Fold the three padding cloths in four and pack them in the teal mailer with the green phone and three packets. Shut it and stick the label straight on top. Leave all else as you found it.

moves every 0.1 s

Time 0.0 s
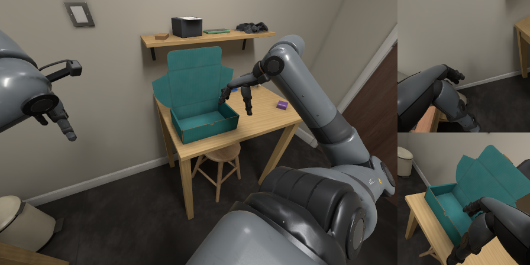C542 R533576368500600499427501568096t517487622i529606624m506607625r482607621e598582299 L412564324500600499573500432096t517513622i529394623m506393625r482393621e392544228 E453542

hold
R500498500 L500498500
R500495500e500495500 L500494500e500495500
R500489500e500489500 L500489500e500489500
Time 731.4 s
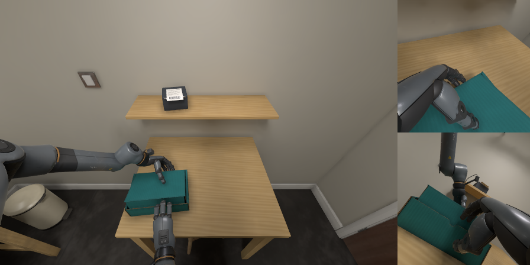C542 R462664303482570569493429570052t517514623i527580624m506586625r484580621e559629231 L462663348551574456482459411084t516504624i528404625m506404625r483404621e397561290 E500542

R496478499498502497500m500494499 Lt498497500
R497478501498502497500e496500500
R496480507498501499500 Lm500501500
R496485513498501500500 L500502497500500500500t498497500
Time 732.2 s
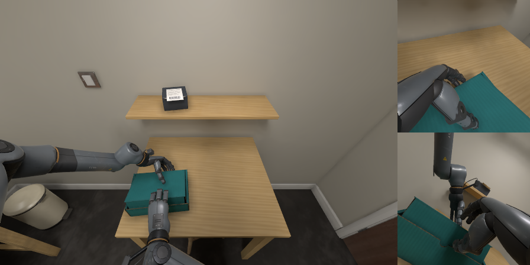C542 R460654311487575564493435575049t517514623i527580624m506580624r484580621e555629233 L462663348551574456483459410084t516504623i528404625m506404624r483404621e396561290 E500542

R500510505 Li500501500
R501512500
R500512498
R500513497
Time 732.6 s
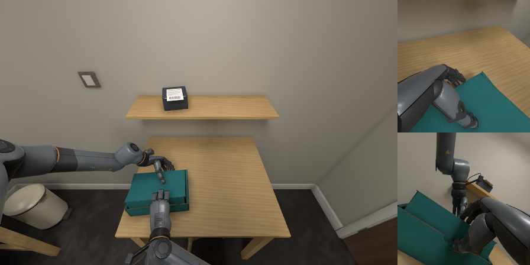C542 R460659312487576563493436576049t517514623i527580624m506580624r484580621e555629234 L462663348551574456483459410082t516502624i528404625m506404624r483404621e397561290 E500542

R500513498 L500502498t501499500
R500513499m500499500 Lt501502499
R500512499
R500511499 Lt501502500
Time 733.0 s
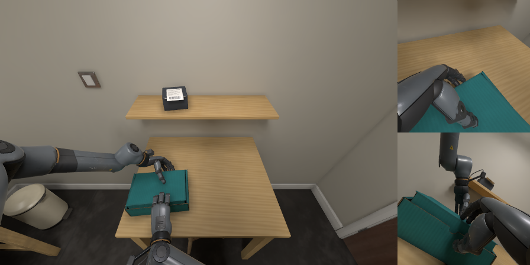C542 R460664311487576563493436576049t517514623i527580624m506580624r484580621e554629234 L462663348551574457483459410082t516502623i528403625m506404624r483404621e396561289 E500542

R500509500 Lm500501500
R500508500m500498501
R500507500 Li500502500m500500501
R500506500
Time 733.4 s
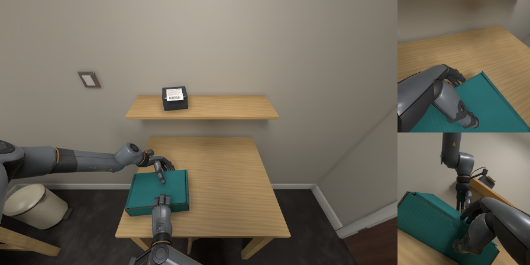C542 R460668311487576563493435576049t517514623i527580624m506580625r484580621e554629234 L462663348551574457483459410083t517503624i528403625m506403624r483404621e396561289 E500542

hold
hold
R500502500m500499500 Lm500502500
R500503500 Li500502501
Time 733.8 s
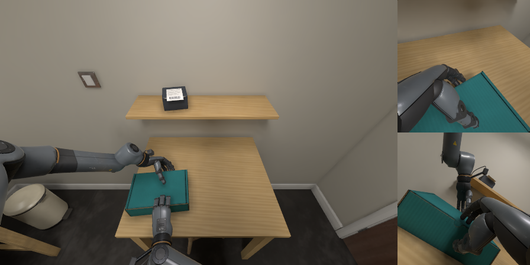C542 R460669311487576563493435576049t517514623i527580624m506579625r484580621e554629234 L462663348551574457483459410084t517503624i528403624m506403625r483404621e396561289 E500542

R500503500
R500503500
hold
Rm500499499
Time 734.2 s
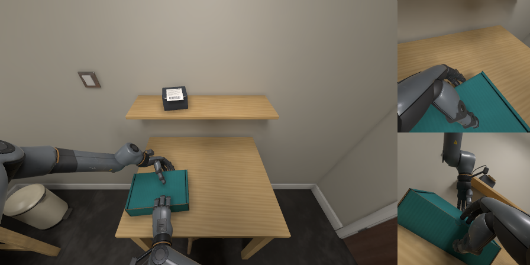C542 R460670311487576563493435576049t517514623i527580624m506580625r484580621e553629234 L462663348551574457483459410083t517503624i528403625m506403625r483404621e396561289 E500542

Lm500502499
hold
R500499500 L501500499
R501495498501500500500m500498500 L501496501500501500500
R502491497m500499500 L500490504501502500500i500502500
R502486495502499501500 L499486506502503500500i500502500m500500501
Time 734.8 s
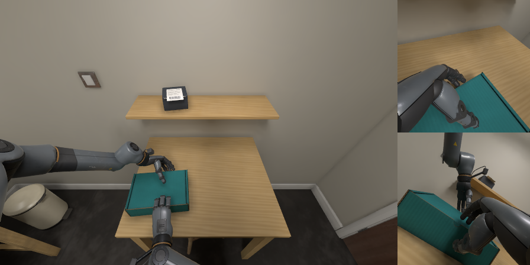C542 R460668310487576564493435576049t517514623i527580624m506578624r484580621e554629233 L462661348551574456481460410082t517503624i528405625m506405624r483404621e397560290 E500542

R503484495503499501500m500501500 L498484507502503500500i500499500
R504483496503500501500 L497484506503503501500
R505481498503500501500e509500500 L497484504504504501500m500499500
R506479499505500500500e511500502 L495484501505506501500
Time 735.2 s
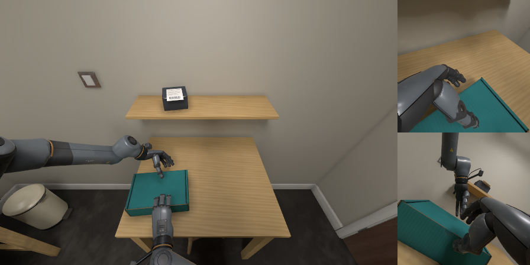C542 R462660309485573567493432573049t517514623i527580624m506579624r484580621e558629232 L460655351548577457477464410083t517503624i528404625m506404625r483404621e395556289 E500542

R508479499506500500500 L492484499507509501500t500499500i500501500m500502500r500501500
R509478500506500501500 L488483498509511501500i500499500m500501500r500503500
R511477501506500501500 L484483497510511501500t500491501i500504501m500503500r500505500
R512476502507500500500 L481484495510512501500t500497500i500503500m500504500r500503500
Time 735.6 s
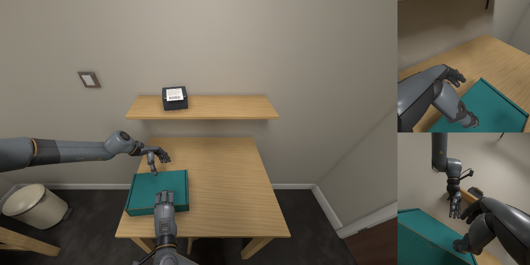C542 R466650309484566573494425566049t517514623i527580624m506579624r484580621e563629232 L455648350540583461464475410080t517501624i528404625m506405625r483406621e391552284 E500542

R513475502507500500500 L479485495510512501500t500497500i500505500m500505500r500504500
R513474503507500501500 L477487495510512501500t500499499i499506499m500505500r500504500
R513473504507501501500 L477489494510513501500t500496499i500503499m500505499r500504500
R512472506508500500500 L479491494510513501500t500497500i500503500m500505500r500504500
